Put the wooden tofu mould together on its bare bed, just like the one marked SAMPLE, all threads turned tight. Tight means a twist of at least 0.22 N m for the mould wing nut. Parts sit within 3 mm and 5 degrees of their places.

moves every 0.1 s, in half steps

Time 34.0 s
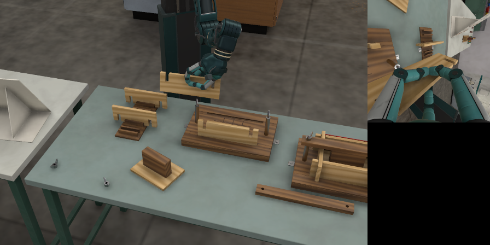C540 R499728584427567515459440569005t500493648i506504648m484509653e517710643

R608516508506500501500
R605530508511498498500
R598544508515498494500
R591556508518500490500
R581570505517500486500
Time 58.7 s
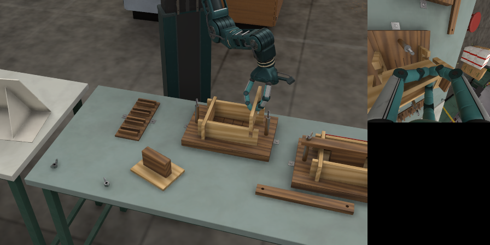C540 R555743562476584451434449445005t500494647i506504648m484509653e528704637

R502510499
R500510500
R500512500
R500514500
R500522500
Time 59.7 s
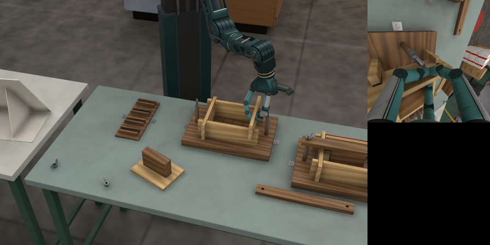C540 R555753562475583451435448445005t500494647i506504648m484509653e528705638

R499518503
R501522502
R500526500
R500526500
R500524500
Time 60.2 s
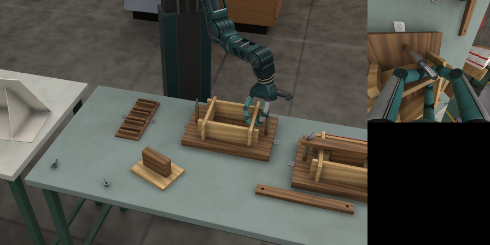C540 R555760562475583451435448445005t500494647i506504648m484509653e527705639

R500518500
R500510500
R500506500
hold
hold
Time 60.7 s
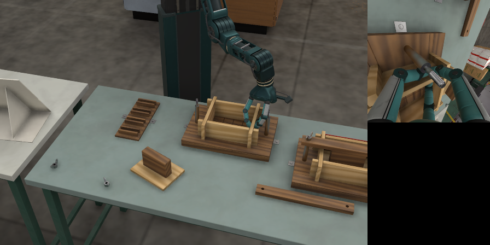C540 R556762562475583451435448445005t500494647i506504648m484510653e527705639

Rt500514491
Rt500507495i486492489m526485482
Rt500492502i502501500m509495494
Rt500482505i514508504m496502499
Rt500481505i517510505m494503500
R500500500t500483504i517510505m493504500
Rt500494501i508504502m495503501
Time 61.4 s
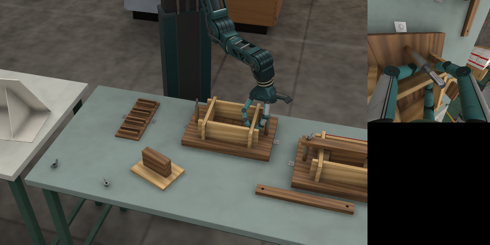C540 R555762562475583451435448445036t500473653i523513652m478513652e527705639

Rt500500501i501501500m499501500
Rt500503500
hold
hold
R500482500502500499500t500497499i502501500m498501500
R498462501504500495500t500492500i506504500m494504500
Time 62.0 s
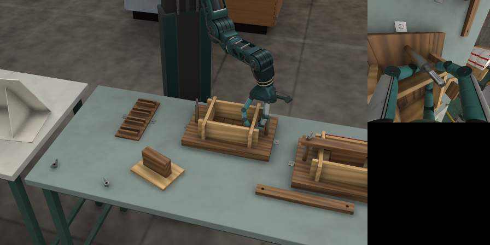C540 R556761562475584451435448445036t500474653i523513652m477513652e527705639

R496456501508502483500
R492462503512502472500
R490464507516502467500
R487464509518504466500
R485466513518504466500
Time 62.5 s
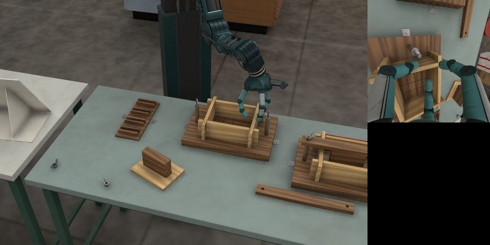C540 R554751564496592461424472442050t500467653i529517652m471517652e521706636

R483470514516504467500
R483474517516504467500
R481478518519504468500
R481484518519506468500
R481488518518506466500
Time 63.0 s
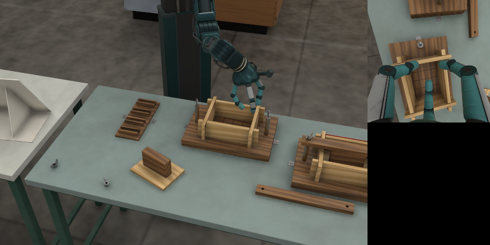C540 R551744568521594475418503442050t500467653i529517652m471517652e512706636

R481494518518504466500
R483496517518504466500
R484500516516506467500
R484504516516506467500
R487506514516504470500
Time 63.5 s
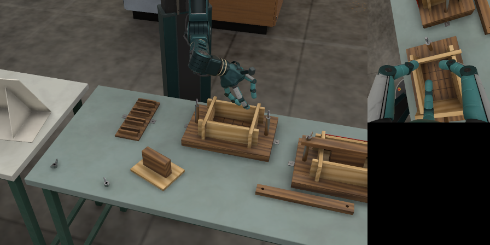C540 R547743573549586487422537450050t500467653i529517652m471517652e505708637

R491506508513504474500
R495504503509502482500
R498502501506502488500
hold
hold
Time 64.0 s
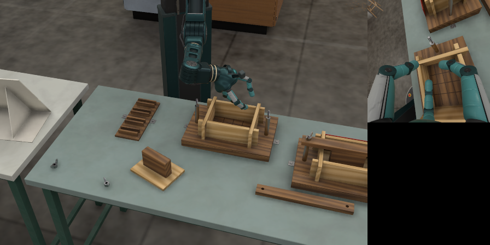C540 R545743575564577494429556457050t500467653i529517652m471517652e502707636

hold
R500500500500500500500 B502500497
B508500487
B516500473
R499502496 B524499459
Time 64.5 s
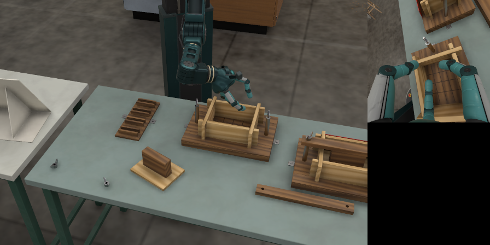C540 R542743571564577491428555459050t500467653i529517652m471517652e501707633

R498504494 B530499448
B536498439
B541497431
R497500499 B544497426
B545497425
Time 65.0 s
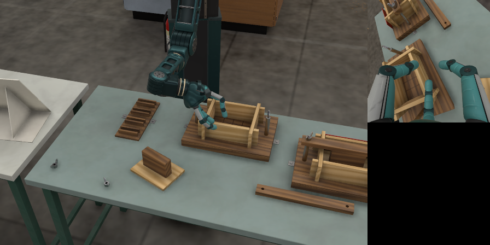C540 R514743545560577477420556477050t500467653i529517652m471517652e489707616

B544497426
B542497430
B538497437
B532498446
B526499458
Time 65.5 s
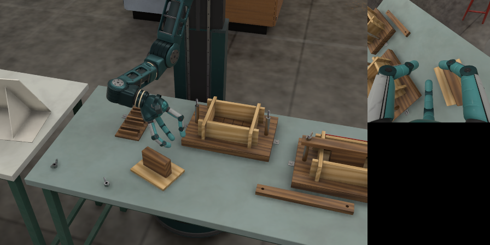C540 R479744524552577463417556498050t500467653i529517652m471517652e472707600

R502498503 B519499470
R504498502 B511499482
hold
R504498502
hold
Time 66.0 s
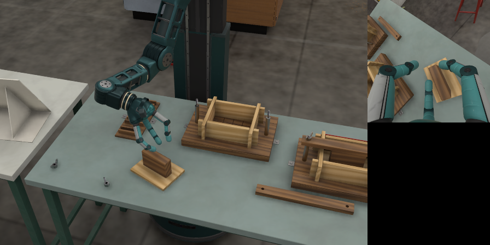C540 R470743521550577460417556503050t500467653i529517652m471517652e468707596

hold
hold
hold
R497514507t500495500i504503500m496502500 B500500500
R496530515
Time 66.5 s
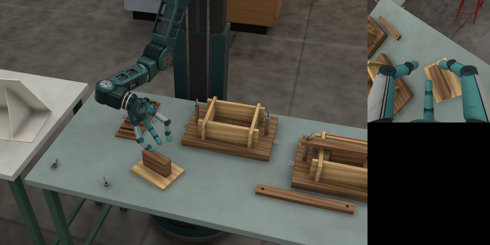C540 R470744521550577460417556503052t500466653i529517652m471517652e468707597

R496544522m496502500
R494548523
R494542516
R496526508500502500500
R497512502
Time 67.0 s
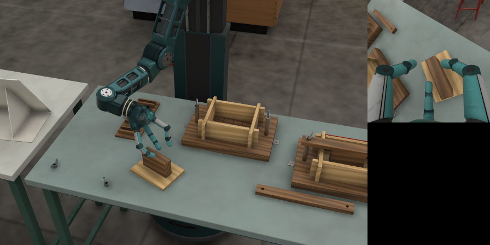C540 R469755526550576459417556503060t500462653i533519652m467519652e468708599

hold
R500500500
hold
R500502500
R500516500
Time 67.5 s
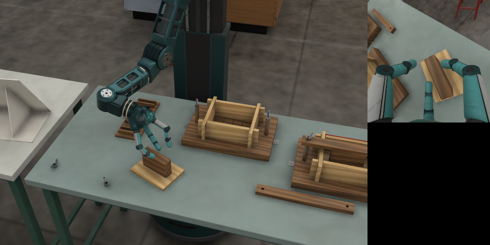C540 R469756526550576459417556503060t500462653i533519652m467519652e468708599

R500532500
R499546498
R499552498
R500544500
R500528500
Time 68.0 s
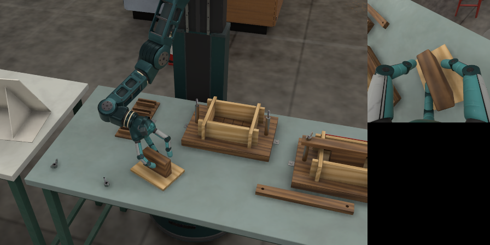C540 R469767526550576459417556503060t500462653i533519652m467519652e465706596

R500514500
hold
hold
hold
Rt500506500i495497500m505497500
Rt500512500i491495500m510494500
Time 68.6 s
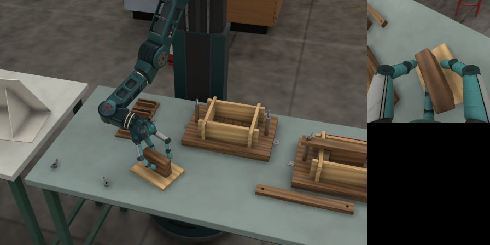C540 R469768526550577459417556503055t500465653i531518652m469518652e464705595

Rt500513500i490494500m510494500
Rt500502500i496498500m504498500
Rt500510496i487492495m512493495
Rt500520491i474485486m524486487
Rt500525488i468482481m528484483
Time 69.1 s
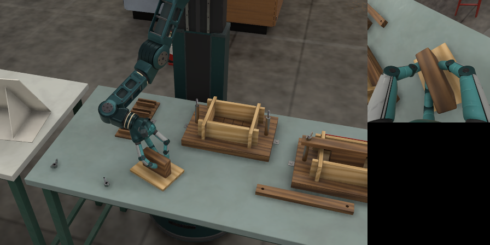C540 R469768526550577459417556503033t500478650i528516653m482510649e464705595

Rt500523488i466480479m527484482
Rt500512493i470483484m516491490
Rt500509495
Rt500506497i470483486m511493494
Rt500509495i467481483m514492491
Rt500512494i464479480m517490489
R503488501t500513492i462478478m519489487
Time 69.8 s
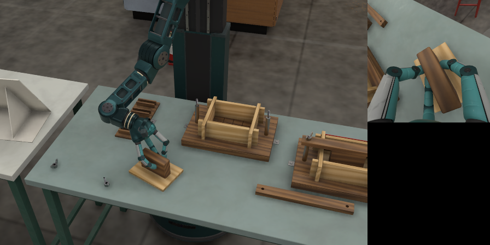C540 R469768526550577459417556503027t500484648i530517653m487508647e464705595

R506466501503498498500t500513493
R520444508505498494500t500510494i465480481m516491489
R542428522508498490500t500504498i470482485m510494493
R563424535506496488500t500507496i466481482m513492491
R576430540505494489500t500509495i463479480m516491489
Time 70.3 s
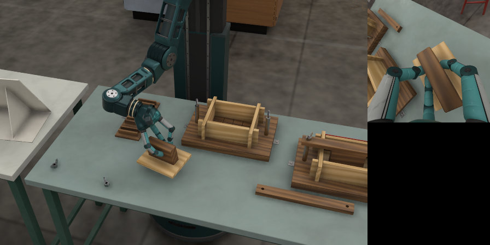C540 R477754530555576464420560505026t500486647i531518653m487507647e473711603

R581440544503492491500t500511494i462478478m518490488
R585450546503490491500
R585456549501490494500
R585462553499488496500
R586468557498486497500
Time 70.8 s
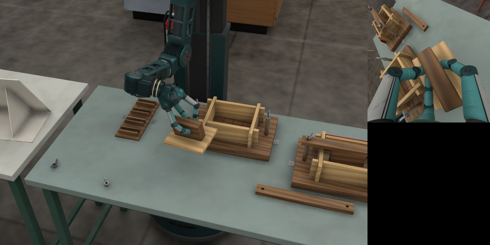C540 R500741543562573471423564500025t500487646i531518653m488507647e486717616

R586474562496484501500
R586478565495484503500
R584484566495486503500
R582492570493486505500
R579498572492486506500
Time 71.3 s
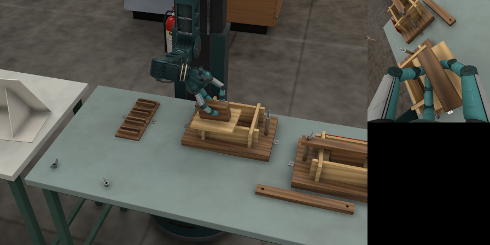C540 R523736561562574476422561487025t500487646i531518653m488507647e496718633

R573506571492486506500
R564512565492488506500
R547518550493492505500
R529518531495494503500
R513514515497496502500
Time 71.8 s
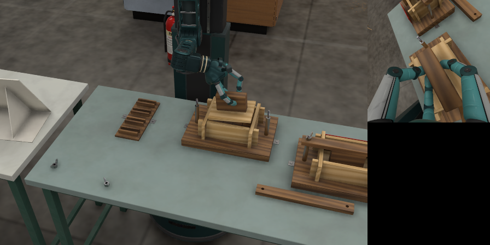C540 R538740576560576477421556476025t500487646i531518653m488507647e497716650

R503506505
R500502500
hold
hold
R503502501501504512500
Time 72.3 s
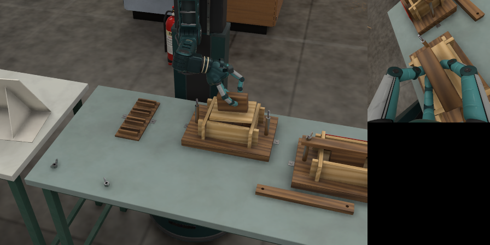C540 R539741577560576477421555475025t500487646i531518653m488507647e497716650

R504506502501506519500
R502508503502504513500
R500508500501502504500
R500512500
R500512500
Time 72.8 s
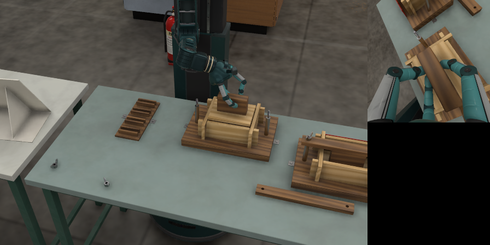C540 R539743577552582476415548478025t500487646i531518653m488507647e495715652

R500512500
R500510500
hold
hold
hold
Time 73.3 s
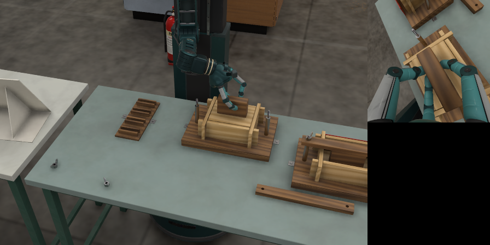C540 R539746577553582476415548478025t500487646i531518653m488507647e495715652

R498508501
R497514502
R498512501
hold
R500500500
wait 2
